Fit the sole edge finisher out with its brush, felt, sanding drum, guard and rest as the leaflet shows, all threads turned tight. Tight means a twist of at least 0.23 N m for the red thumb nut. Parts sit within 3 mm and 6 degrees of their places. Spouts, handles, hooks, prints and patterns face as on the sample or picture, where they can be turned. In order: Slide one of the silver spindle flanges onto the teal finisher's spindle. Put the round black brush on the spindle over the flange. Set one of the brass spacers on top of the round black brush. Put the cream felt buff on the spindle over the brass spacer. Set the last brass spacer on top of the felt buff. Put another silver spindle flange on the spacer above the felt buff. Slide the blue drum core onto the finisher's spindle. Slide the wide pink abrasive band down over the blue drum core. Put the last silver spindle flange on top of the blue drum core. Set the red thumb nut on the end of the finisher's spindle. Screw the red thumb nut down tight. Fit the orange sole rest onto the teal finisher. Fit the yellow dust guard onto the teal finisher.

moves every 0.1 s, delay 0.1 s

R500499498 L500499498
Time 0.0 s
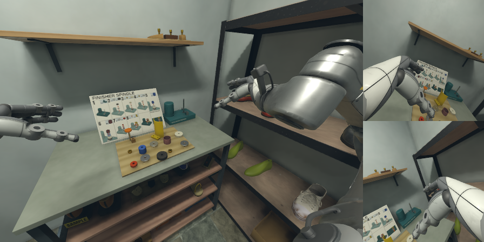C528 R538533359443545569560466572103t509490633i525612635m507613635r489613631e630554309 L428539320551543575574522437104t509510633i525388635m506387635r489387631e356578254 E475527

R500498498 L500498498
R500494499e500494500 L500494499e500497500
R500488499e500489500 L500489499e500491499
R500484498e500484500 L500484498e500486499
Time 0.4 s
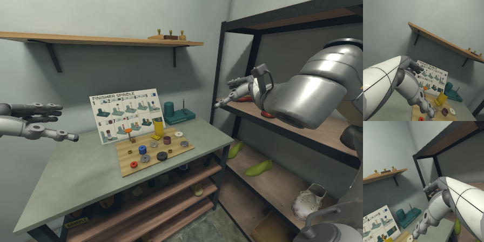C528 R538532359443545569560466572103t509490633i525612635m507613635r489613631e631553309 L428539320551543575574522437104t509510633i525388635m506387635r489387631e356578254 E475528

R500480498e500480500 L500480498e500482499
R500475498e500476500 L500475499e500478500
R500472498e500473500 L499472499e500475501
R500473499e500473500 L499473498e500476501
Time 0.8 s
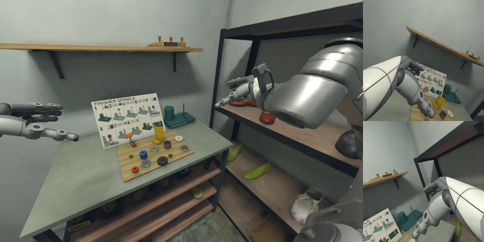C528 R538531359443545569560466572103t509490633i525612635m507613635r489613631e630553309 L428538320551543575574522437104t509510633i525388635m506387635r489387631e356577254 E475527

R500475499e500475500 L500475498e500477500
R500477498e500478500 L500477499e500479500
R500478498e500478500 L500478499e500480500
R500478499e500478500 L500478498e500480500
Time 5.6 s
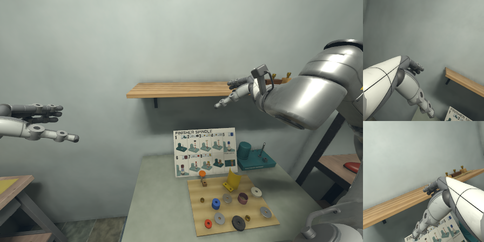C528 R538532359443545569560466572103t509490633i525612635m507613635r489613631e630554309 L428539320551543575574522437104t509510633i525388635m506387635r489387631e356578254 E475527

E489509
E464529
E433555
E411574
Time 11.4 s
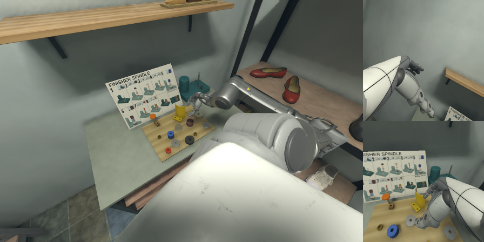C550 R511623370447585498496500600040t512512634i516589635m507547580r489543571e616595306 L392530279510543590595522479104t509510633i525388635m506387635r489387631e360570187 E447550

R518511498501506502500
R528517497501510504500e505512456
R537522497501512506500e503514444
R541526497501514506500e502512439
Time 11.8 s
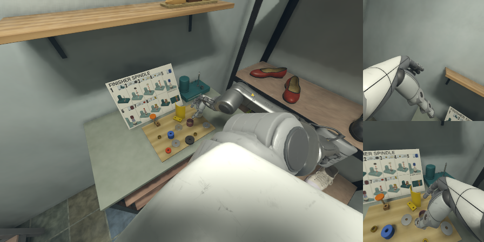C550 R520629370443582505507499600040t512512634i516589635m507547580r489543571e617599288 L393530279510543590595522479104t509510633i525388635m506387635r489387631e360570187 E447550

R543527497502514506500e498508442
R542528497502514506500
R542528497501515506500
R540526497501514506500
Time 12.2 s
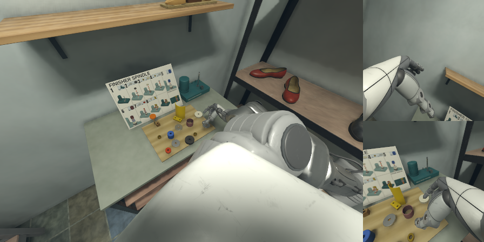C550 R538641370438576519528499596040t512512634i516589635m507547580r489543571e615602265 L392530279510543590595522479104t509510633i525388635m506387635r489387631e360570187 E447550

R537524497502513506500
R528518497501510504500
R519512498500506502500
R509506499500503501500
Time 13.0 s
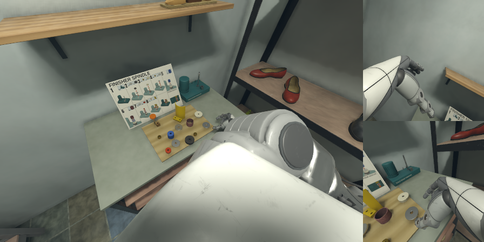C550 R553652369437571532545500589040t512512634i516589635m507547580r489543571e612603254 L392530280510543590595522479104t509510633i525388635m506387635r489387631e360570187 E447550

R487511506
R482515508
R481517508
R485515507
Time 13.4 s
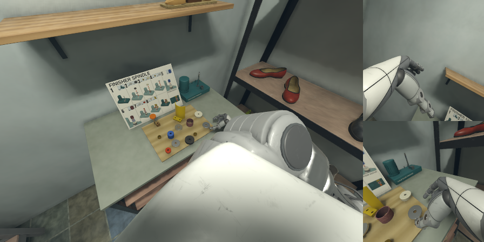C550 R547657372437571532545500589040t512512634i516589635m507547580r489543571e606612257 L392530280510543590595522479104t509510633i525388635m506387635r489387631e360570187 E447550

R490512504
R493511502
R495509502
R497505501
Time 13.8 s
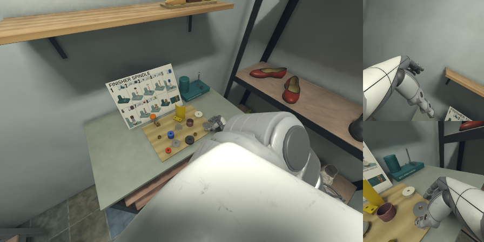C550 R542663375437571532545500589040t512512634i516589635m507547580r489543571e602617259 L392530279510543590595522479104t509510633i525388635m506387635r489387631e360570187 E447550

hold
hold
hold
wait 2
R502500500
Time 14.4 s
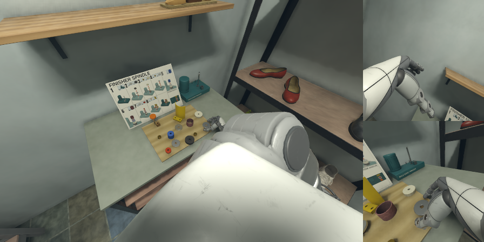C550 R542664375437571532545500589040t512512634i516589635m507547580r489543571e602618259 L392530279510543590595522479104t509510633i525388635m506387635r489387631e360570187 E447550

hold
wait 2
R500499499t500501500i500496500
R499499499t500503500i500495500
Ri500495500
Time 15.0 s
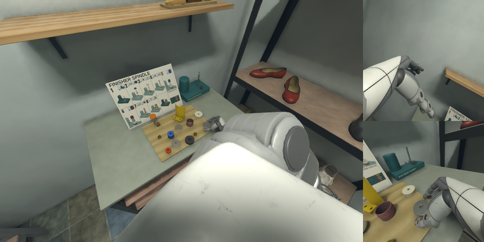C550 R542664375437571532545500589039t512512634i516588635m507547580r489543571e602618260 L392530279510543590595522479104t509510633i525388635m506387635r489387631e360570187 E447550

R500499499i500495500
Rt500502500i500495500
Ri500495500
Rt500502500i500495500
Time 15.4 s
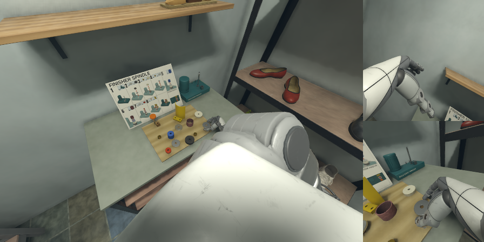C550 R542664375437571532545500589033t513515634i516581635m507547580r489543571e602618259 L392530279510543590595522479104t509510633i525388635m506387635r489387631e360570187 E447550

Rt501503500i500495500
Rt501504500i500495500
Rt500501500i500498500
Rt500505499i501494499m500500499r500500499
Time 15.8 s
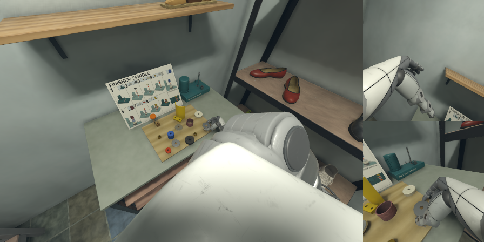C550 R542664375437571532545500589030t513516634i516578636m507547580r489543571e602618259 L392530279510543590595522479104t509510633i525388635m506387635r489387631e360570187 E447550

Rt500510499i501490498m500500496r500500497
Rt500512499i501489498
Rt501513498i501488497m500500497r500500497
R501496499t501513498i501487497m500500497r500500497
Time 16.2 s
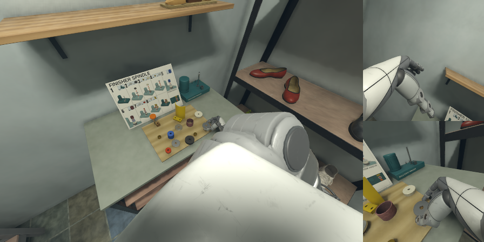C550 R542664375437571532545500589028t513517634i516577635m507547576r489543569e602618259 L392530279510543590595522479104t509510633i525388635m506387635r489387631e360570187 E447550

R501487501t501513498m500500497r500500497
R500478507t500513499i501488498m500500497r500500497
R499474522501501500500t501513499m500500497r500501497
R498474537t501513499m500500497r500501497
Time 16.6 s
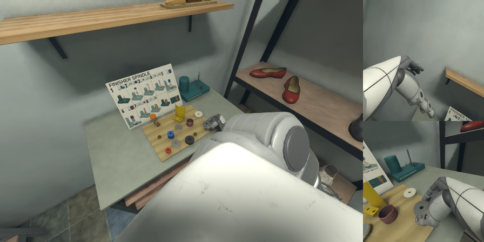C550 R542658378437571532546500589028t513517634i516577635m507547573r489543565e603617264 L392530279510543590595522479104t509510633i525388635m506387635r489387631e360570187 E447550

R497477546500502500500t501513498m500500497r500501497
R497479549t501512498m500501497
R497480549500502500500t501512498r500501498e493505550
R497480549500502500500t500512498i502487497e491504550
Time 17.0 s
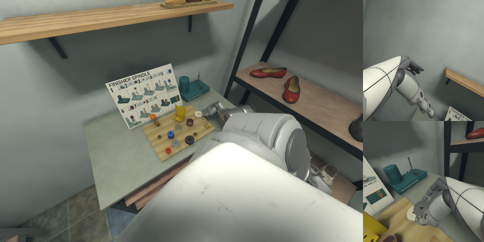C550 R541648398438571533547500588028t513518634i516577636m507548569r489544562e603619285 L392530279510543590595522479104t509510633i525388635m506387635r489387631e360570187 E447550

R497479549501502500500t500512498m500501499r500502499
R497480549501502500500t500512498
R497480549501503500500t500513498
R497480549t500513499
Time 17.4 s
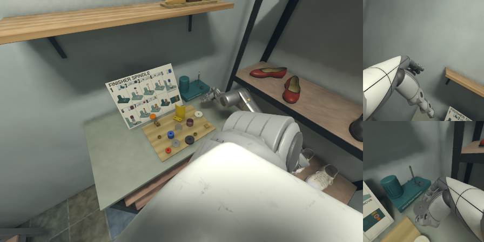C550 R540640420438570535550500587029t513517634i516576635m507549568r489546560e599617307 L392530279510543590595522479104t509510633i525388635m506387635r489387631e360570187 E447550

R497480549500502499500t500513499e484490546
R497480549500503499500t500513499
R497480548t500513498
R497480548501502500500t500513498
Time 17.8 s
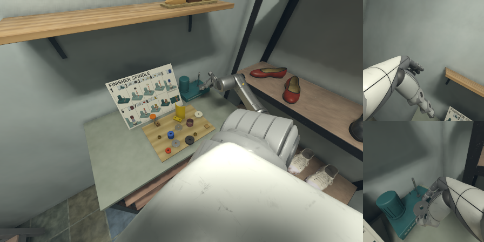C550 R538632442440571537552501585029t513517634i517576635m507549568r489546560e593611327 L393530279510543590595522479104t509510633i525388635m506387635r489387631e360570187 E447550

R497480548501503500500t500513498e476484542
R497480547t500513498e473484540
R497482544501502499500t500513498e474483537
R498486537501502499500t500513498e476484531
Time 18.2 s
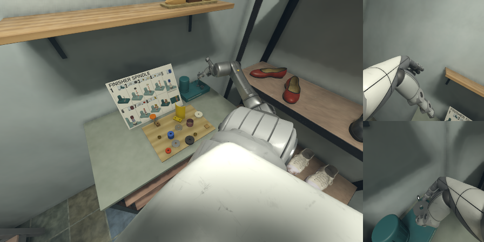C550 R537623464440570538554501584029t513517634i516576635m507549568r489546560e583604344 L393531279510543590595522479104t509510633i525388635m506387635r489387631e360570186 E447550

R499496524t500513499
R500504512t500513499
R500505503t500513499
Rt500513498
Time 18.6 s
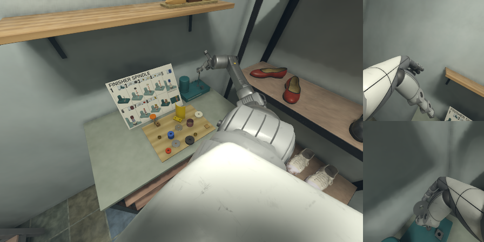C551 R537622474441571539555500583029t513517634i517576635m507549568r489547560e578601350 L393530279510543590595522479104t509510633i525388635m506387635r489387631e361570186 E447550

R500500498500501500500t500513498
Rt500513498
Rt500513498i501488498
Rt500513498
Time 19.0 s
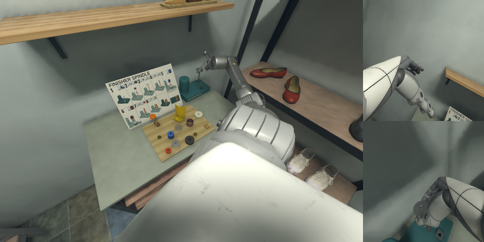C550 R537623474441571539556500583029t513517634i517576635m507549568r489547560e577601350 L393530279510543590595522479104t509510633i525388635m506387635r489387631e360570186 E447550

Rt500513498
R500497498t500512498
R500497497t500512498
Rt500512498
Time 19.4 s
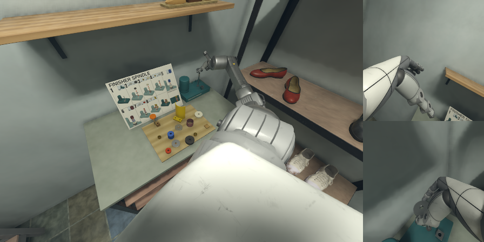C551 R537623474441571539556500583029t513517634i516577636m507549568r489547560e578601350 L393530279510543590595522479104t509510633i525388635m506387635r489387631e360570186 E447550

Rt500513498
Rt500513498
Rt500513498
R500500498t500512498
R501503498t500512498
R502506498t500512498
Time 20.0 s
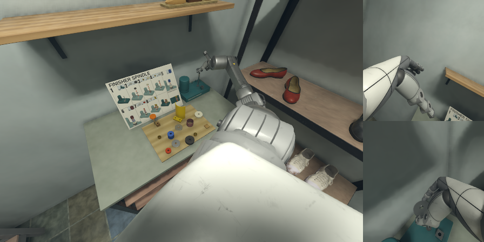C550 R537623474441571539556500583029t513517634i516577636m507549568r489547560e578601349 L393530279510543590595522479104t509510633i525388635m506387635r489387631e360570186 E447550

R501507499t500512498
R500507499t500512499
R500506499t500512499
R501510498t500512499
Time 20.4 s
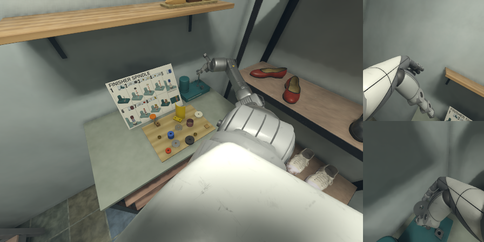C551 R537627474441571539556500583029t513517634i516577636m507549568r489547560e577603349 L393530279510543590595522479104t509510633i525388635m506387635r489387631e360570186 E447550

R500516498t500513498
R500524498t500513498e490512498
R500530499t500513498
R500532499t500513498
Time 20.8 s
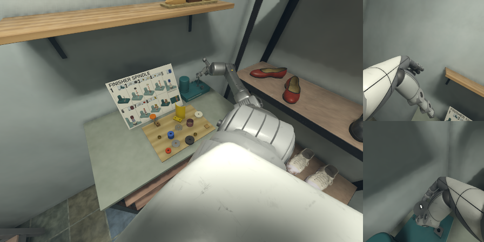C550 R537636474441571539556500583029t513517634i516577636m507549568r489547560e574607348 L393530279510543590595522479104t509510633i525388635m506387635r489387631e360570186 E447550

R500532498t500513498
R500529499t500513498
R500525499t500513498
R500519498t500513498e489508500
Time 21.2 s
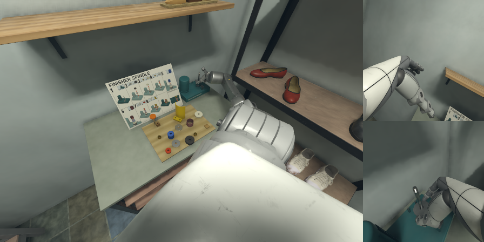C550 R537650474441571539556500583029t513517634i516576636m507549568r489547560e570610347 L393530279510543590595522479104t509510633i525388635m506387635r489387631e360570186 E447550

R500512498t500513498
R500506499t500513498
Rt499512499
Rt499513499i502488497
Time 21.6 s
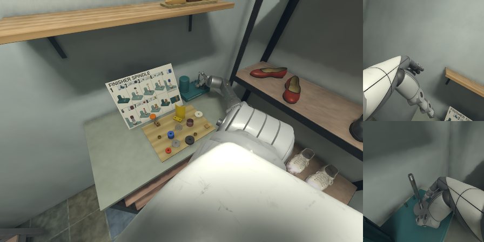C550 R537655474441571539556500583029t513517634i516576636m507549568r489547560e568611347 L393530279510543590595522479104t509510633i525388635m506387635r489387631e360570186 E447550

Rt499513499
Rt499511499i501489498
Rt500505499i500495499
Rt500500499i499500500
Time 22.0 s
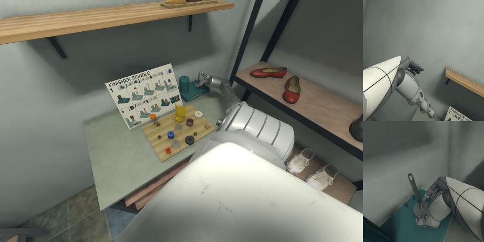C550 R537655474441571539556500583029t513517634i516576636m507549568r489547560e568611347 L393530279510543590595522479104t509510633i525388635m506387635r489387631e360570186 E447550

Rt500499500i500501500
hold
Rt500499500i501501500
Rt500498500i501502500
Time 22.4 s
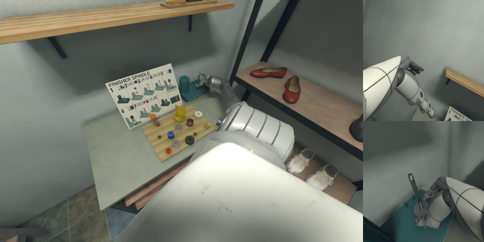C550 R537655474441571539556500583032t513515634i516578636m507549568r489547560e568611347 L393530279510543590595522479104t509510633i525388635m506387635r489387631e360570186 E447550

Rt499494500i500507500m500499502r500499502
Rt499492500i500510500m500499506r500498505
Rt499492500i500508500r500497507
Rt499494500i500504500m500500507r500498507
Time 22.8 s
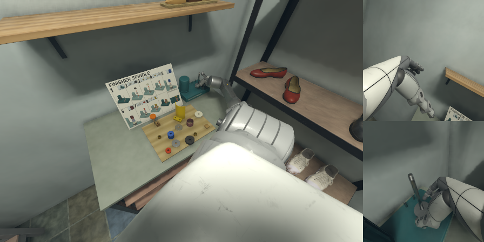C550 R537655474441571539556500583040t512511634i516586636m507548571r489545564e568611347 L393530279510543590595522479104t509510633i525388635m506387635r489387631e360570186 E447550

Rm500500506r500499505
Rm500499506
Rt500499500r500500503
Rr500500503
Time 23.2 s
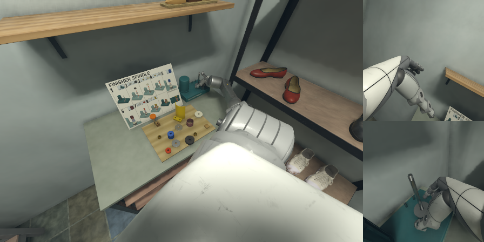C550 R537655474441571539556500583044t512507634i516588636m507547580r489543570e568611348 L393530279510543590595522479104t509510633i525388635m506387635r489387631e360570186 E447550

Rt500501500
Rr500500501
Rr500500499
Rt500501500
hold
Rt500502500
hold
hold
Rt501503500
hold
hold
Rr501500500
Rt500503501
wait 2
Rt500502500
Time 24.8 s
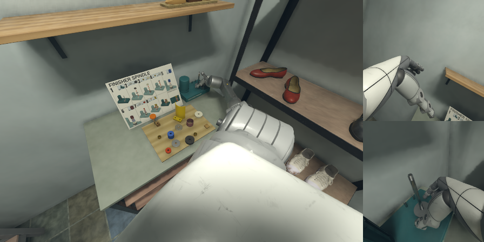C550 R537655474441571539556500583040t512511634i516588636m507547580r489543571e568611348 L393530279510543590595522479104t509510633i525388635m506387635r489387631e360570187 E447550

hold
Rr499499500
hold
Rt500501499
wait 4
Rt500499500
Rr500500499
hold
Rr500501500
hold
hold
R500489497t499494501i500504500
R501479493
R505475480501498500500t499496501r500499500
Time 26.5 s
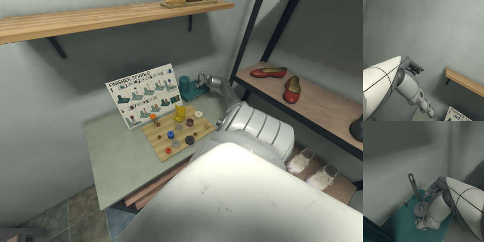C551 R537652473441571539556500583044t512508634i516590636m507547580r489544571e571611346 L393530279510543590595522479104t509510633i525388635m506387635r489387631e361570186 E447550

R508478465501496500500t500501500e531506474
R509488453500494500500e533509465
R510497448500493501500t501503500e533509460
R511501446500493501500e533507458
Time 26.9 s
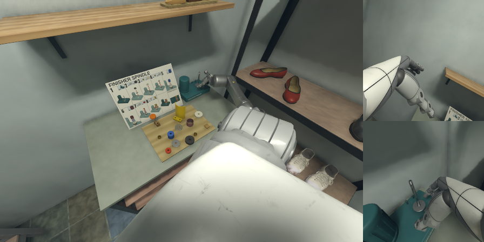C550 R540646458440571536551499586046t511507634i516592636m507547580r489543571e586614331 L393530279510543590595522479104t509510633i525388635m506387635r489387631e360570186 E447550

R511502446500493500500t500502500e531505458
R510502446500493501500e529502458
R509502446499493501500e527499458
R508502446500493501500e525497458
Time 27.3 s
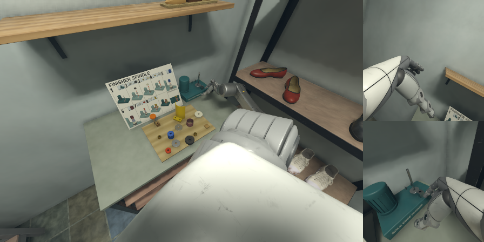C550 R544647434437571531543499590044t512509634i516592636m507547580r489543571e598615312 L393530279510543590595522479104t509510633i525388635m506387635r489387631e360570187 E447550

R506502446500493501500e522495458
R502502446500492501500e519494458
R499502445500492501500e517493459
R495502445499493501500e514493460
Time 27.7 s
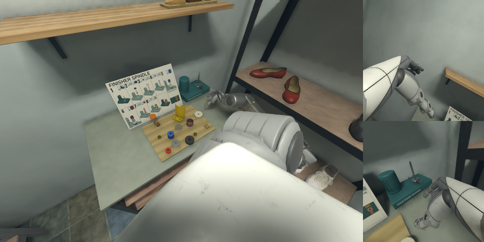C550 R546649411434571525534499594044t512509634i516592636m507547580r489543571e606614293 L392530279510543590595522479104t509510633i525388635m506387635r489387631e360570187 E447550

R491502446500493501500e511493461
R488502447500493500500e508494463
R485502448500493500500e506494465
R483502448500493501500e505493466
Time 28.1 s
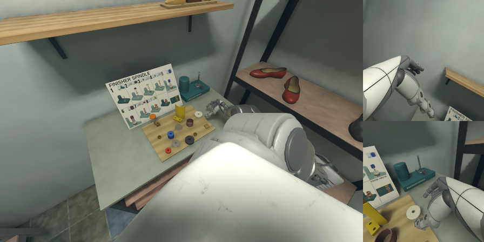C550 R541650388432571518525499597044t512509634i516592636m507547580r489543571e610611276 L392530279510543590595522479104t509510633i525388635m506387635r489387631e360570187 E447550

R482502448499493501500e504492466
R482502449499493501500e503491467
R482502449500493501500e502490468
R483502451500493501500e502489470
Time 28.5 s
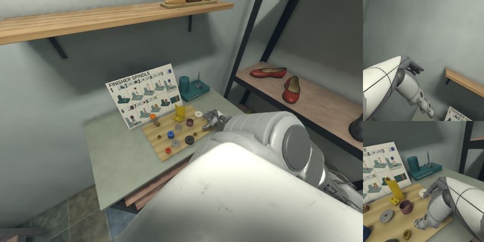C550 R533651366431571512516499599044t512509634i516592636m507547580r489543571e610608260 L392530279510543590595522479104t509510633i525388635m506387635r489387631e360570187 E447550

R484502455500494501500
R488502465500495500500
R492501477500496500500
R496500489
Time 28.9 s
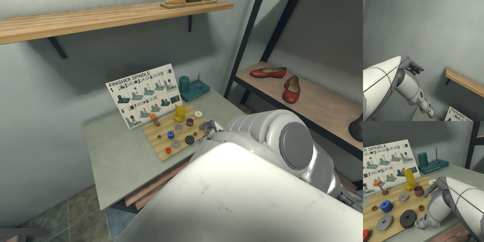C550 R527652349430571507508499600044t512509634i516592636m507547580r489543571e610604251 L392530280510543590595522479104t509510633i525388635m506387635r489387631e360570188 E447550

R500500497499499501500
R501500499
hold
hold
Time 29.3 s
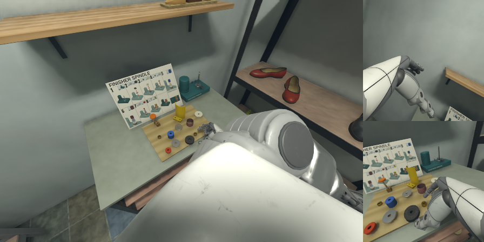C550 R526652347430571505507500600044t512509634i516592636m507547580r489543571e611604251 L392530280510543590595522479104t509510633i525388635m506387635r489387631e360570187 E447550

hold
R501500500
hold
R501500500
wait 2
R493505500
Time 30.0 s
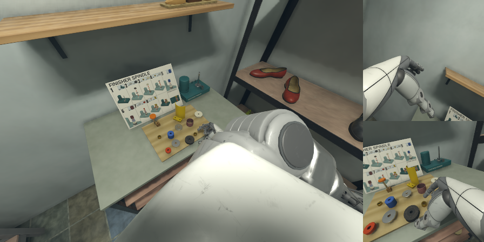C550 R526652348430571505507500600044t512509634i516592636m507547580r489543571e611604251 L392530280510543590595522479104t509510633i525388635m506387635r489387631e360570187 E447550

R485511500
R480514501
R480515500
R484514500
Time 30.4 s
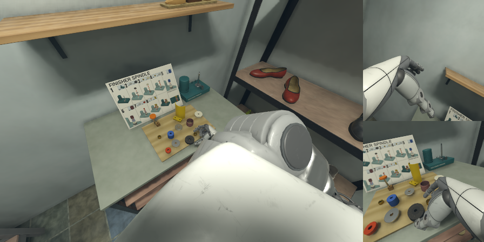C550 R518658348429571505507500600044t512509634i516592636m507547580r489543571e603613251 L392530280510543590595522479104t509510633i525388635m506387635r489387631e360570187 E447550

R489512500
R493511500
R495510499
R497505499
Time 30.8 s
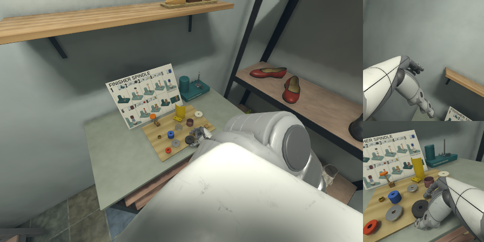C550 R514663348429571505507500600044t512509634i516592636m507547580r489543571e600617252 L392530279510543590595522479104t509510633i525388635m506387635r489387631e360570187 E447550

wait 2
Rt500499500i500499500
Rt500502500i500496500
hold
Ri500496500
